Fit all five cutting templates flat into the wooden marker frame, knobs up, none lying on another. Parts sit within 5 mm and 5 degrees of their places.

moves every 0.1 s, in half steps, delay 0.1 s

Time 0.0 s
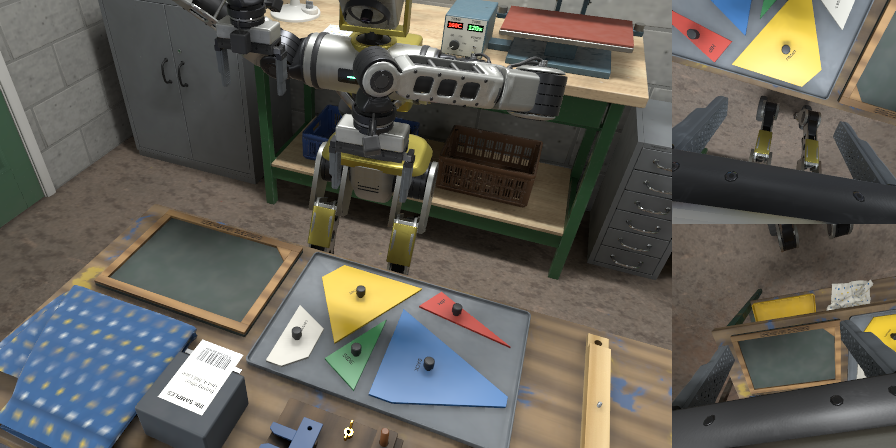C539 R456617500500600500595500469110e407577551 L512637440500600500405500531110e580598458

hold
B496500505
B487500518
B474499536
L505498504 B462498551
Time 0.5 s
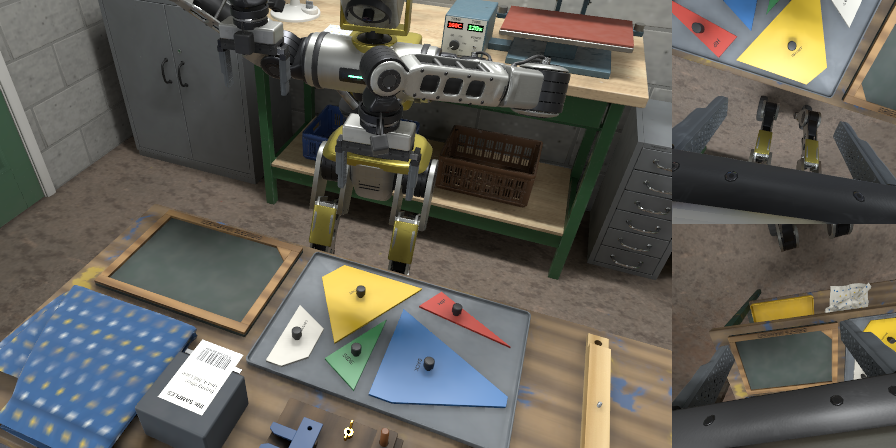C539 R460617501500600500597500474110e408577550 L519637444500600500403500526110e586598466

R503498503 B454498562
B450497567
B451497566
L500500500 B456497559
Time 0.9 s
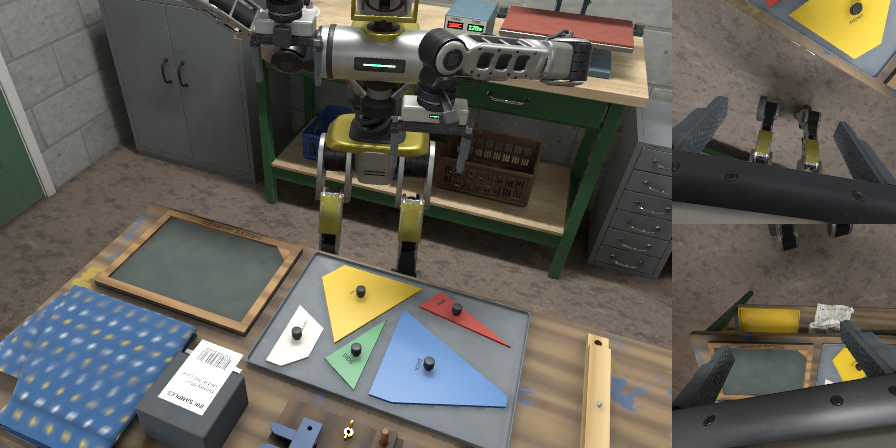C539 R476617511500600500600500493110e416577549 L545637467500600500400500507110e607598500

B465498548
B477499533
L497502497 B491500515
B506500510
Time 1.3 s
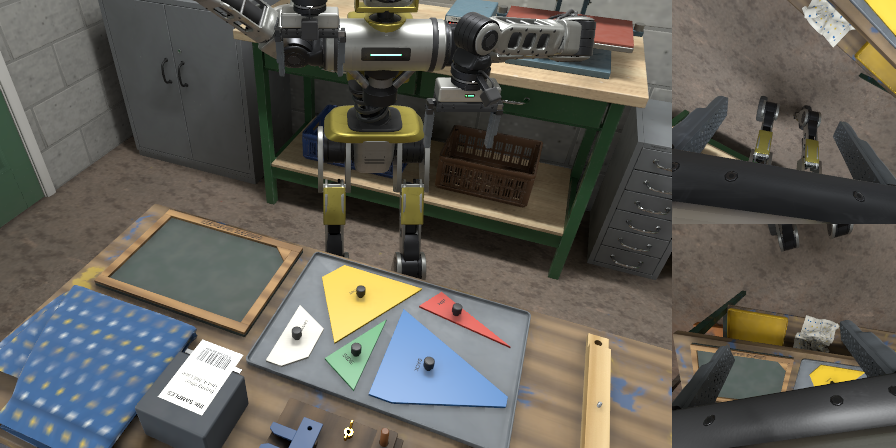C539 R484617518500600500600500503110e420577549 L557636481500600500400500497110e615598521

R497502497 L497502495 B521500520
R501502496 L501502496 B535501538
B547503552
B555503562
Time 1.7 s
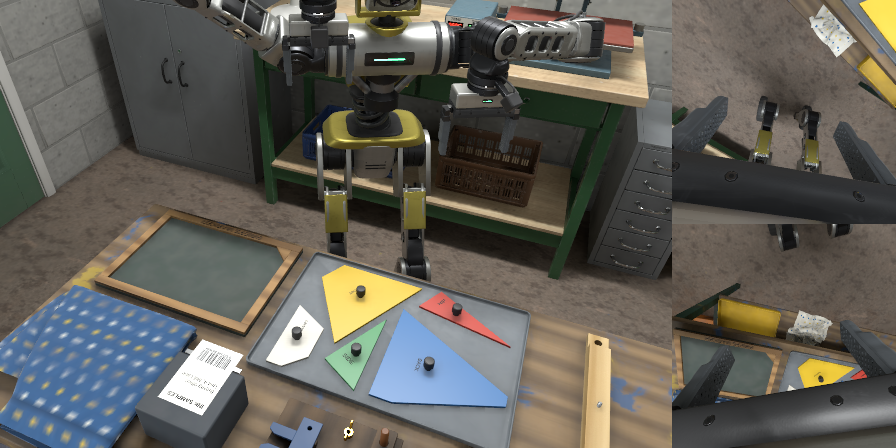C539 R490617504500600500599500511110e423577535 L566636473500600500401500489110e619598518

B560504567
L501500498 B560504568
B556504563
B547502554
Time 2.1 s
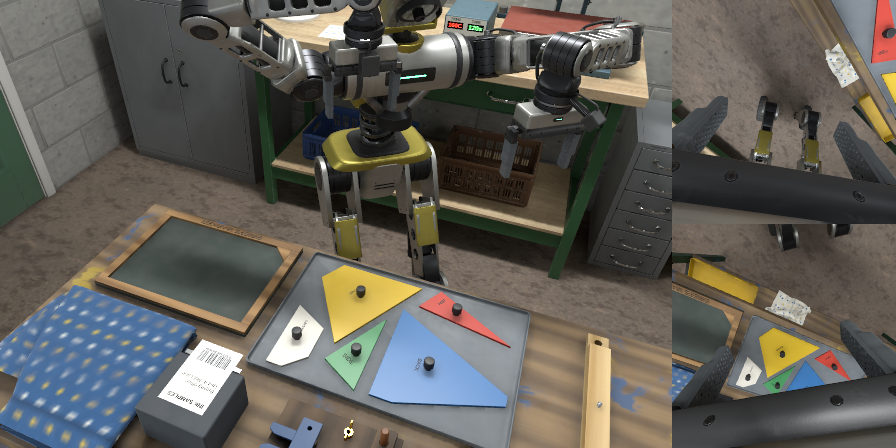C539 R514617470500600500595500532110e444577482 L595637456500600500405500468110e638598512

B535501541
B521501525
hold
R496498505 L496498502
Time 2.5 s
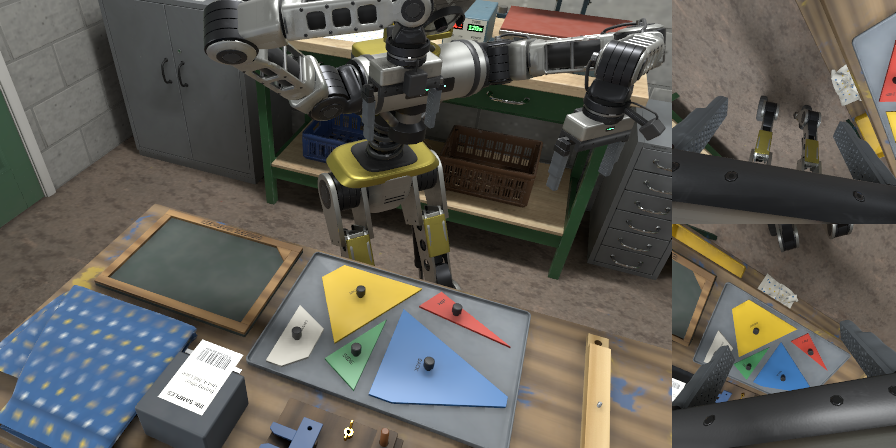C539 R525617459500600500592500540110e454577465 L607637452500600500408500460110e646598511

hold
hold
hold
L502500501
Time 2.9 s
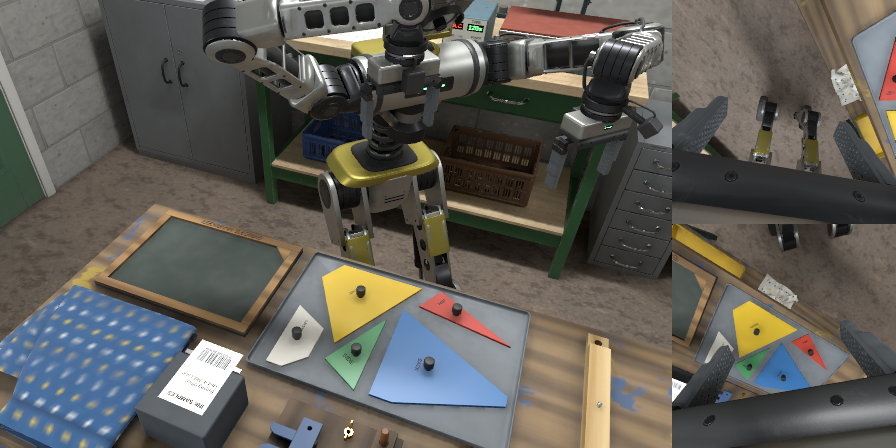C539 R524617460500600500592500540110e454577466 L606637452500600500408500460110e645598511

hold
hold
R504526495500500500485
R508550488500500500470
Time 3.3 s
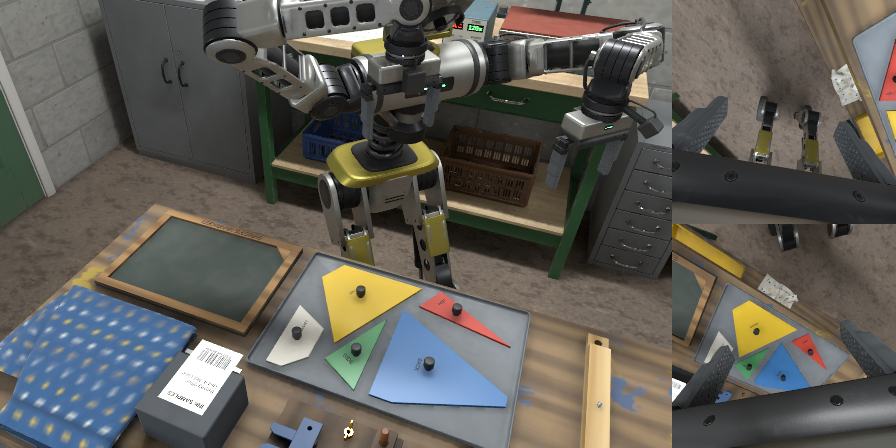C539 R524618460500600500592500540110e454577466 L606637452500600500408500460110e645598511

R515560476
R522558466500502500485e518510479
R528558458e525506477
R532556454500502500485
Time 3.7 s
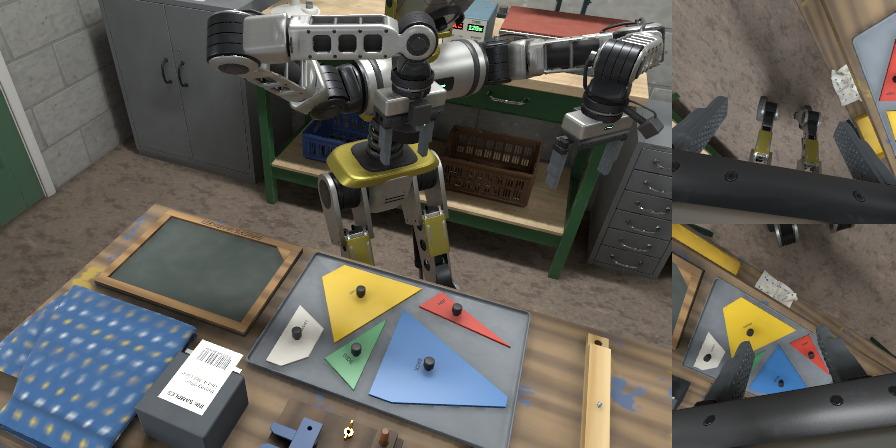C539 R529632453500600500592500539065e457580461 L606637452500600500408500460110e645598511

R534556452
R532556451498502499490
R532556451498504499500
R534556452e538514475
